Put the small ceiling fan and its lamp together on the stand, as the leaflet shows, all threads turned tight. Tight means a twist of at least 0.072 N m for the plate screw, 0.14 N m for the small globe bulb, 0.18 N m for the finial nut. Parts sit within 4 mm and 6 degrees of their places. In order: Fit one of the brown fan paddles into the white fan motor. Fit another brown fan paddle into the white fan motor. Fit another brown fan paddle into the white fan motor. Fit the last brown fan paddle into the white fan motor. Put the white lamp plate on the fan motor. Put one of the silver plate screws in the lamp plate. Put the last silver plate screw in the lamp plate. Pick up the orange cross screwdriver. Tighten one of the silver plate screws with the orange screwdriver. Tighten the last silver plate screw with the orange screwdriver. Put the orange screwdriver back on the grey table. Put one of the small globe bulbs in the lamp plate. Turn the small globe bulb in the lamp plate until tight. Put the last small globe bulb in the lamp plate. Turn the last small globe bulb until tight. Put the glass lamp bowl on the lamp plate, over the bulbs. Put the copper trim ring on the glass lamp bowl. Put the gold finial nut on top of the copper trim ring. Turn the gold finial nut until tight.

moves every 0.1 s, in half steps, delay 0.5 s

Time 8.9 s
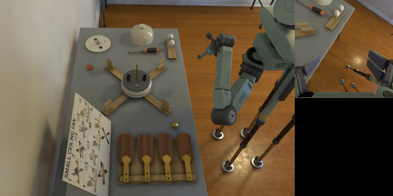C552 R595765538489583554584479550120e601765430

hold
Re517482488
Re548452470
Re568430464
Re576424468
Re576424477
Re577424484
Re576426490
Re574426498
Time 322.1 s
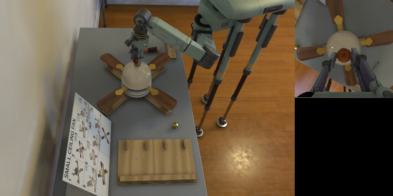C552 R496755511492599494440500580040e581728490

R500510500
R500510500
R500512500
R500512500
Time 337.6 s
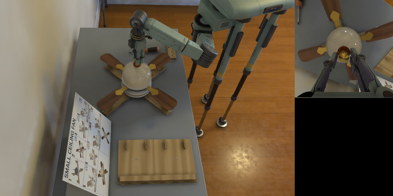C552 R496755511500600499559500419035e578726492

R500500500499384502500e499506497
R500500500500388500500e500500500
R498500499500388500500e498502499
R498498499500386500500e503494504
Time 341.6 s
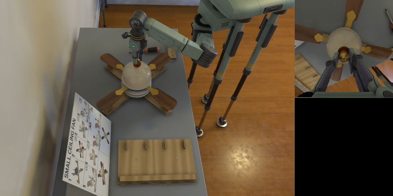C552 R495755511500600500556500583026e578727491

R503500499498614499500e502498501
R501500498498616499500e498504499
R501500498498616499500e500500500
R501500498499614497500e498502499
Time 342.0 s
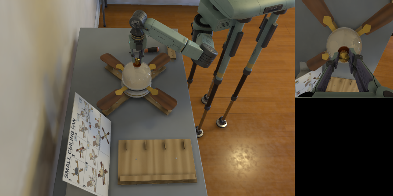C552 R496755511500600500600500501026e578727491

R501500498498598499500
R501500498500576500500
R500500500500542500500
R500500500500516500500
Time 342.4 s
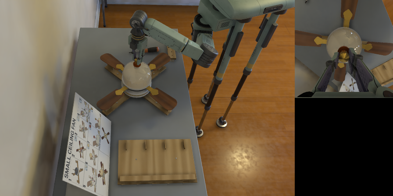C552 R496755511500600500576500435026e578727491

hold
hold
R500500500500486500510
R500500500500466500509
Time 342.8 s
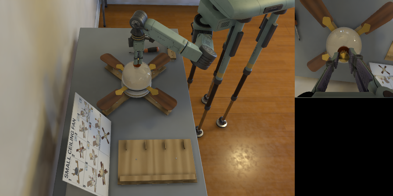C552 R496755510500600500514500401026e577730490

R500500500500432500500
R500500500500404500500e518462513
R500500500500388500500
R500498500500386500500
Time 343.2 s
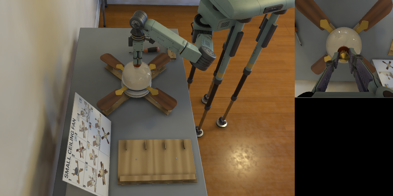C552 R496755510500600500507500400026e576730490

R500498500500384500500
R499500502499386502500e507482508
R500500500499382502500e504496502
R498500499501386503500e502500501
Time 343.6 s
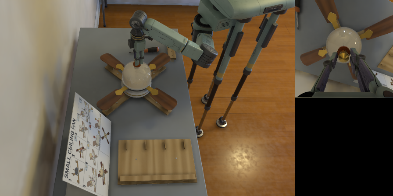C552 R496756510500600500551500414036e578726492

R498500499502384501500e498504499
R500500500500386500500e499498502
R500500500500386500500e498500499
R500500500500386500500e500498500
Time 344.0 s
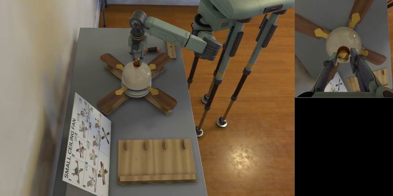C552 R496755511500600499600500491036e581719495

R500500500500384500500e500500500
R501500498500384500500e501504498
R500500500499384502500e502498501
R500500500499384502500e501502498
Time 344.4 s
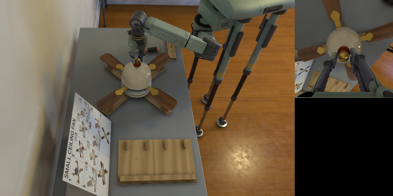C552 R496755510500600500579500561036e581719495

R500500500500384500500e502498501
R501500498500382500500e500502500
R501500498500384500500e500500500
R500500500500386500500e502498501
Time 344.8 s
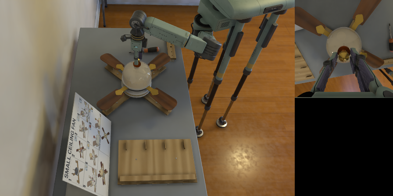C552 R496755510500600500508500600036e581719495

R500500500500384500500e500500500
R502500501500384500500e502498501
R500500500500386500500e501502498
R500500500500388500500e505492504
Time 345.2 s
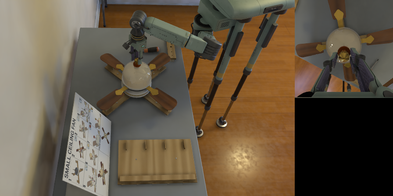C552 R496755510500600500430500572036e581718495

R499500502500404500500e503496504
R502500501500428500488e501504498
R500500500500470500500
R500500500500516500500
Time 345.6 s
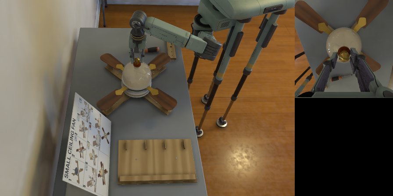C552 R496755510500600500400500496036e582718495

R499500502500564500500
R499500502500600500500
R499500502500616500500e481546480
R501500503500618500500
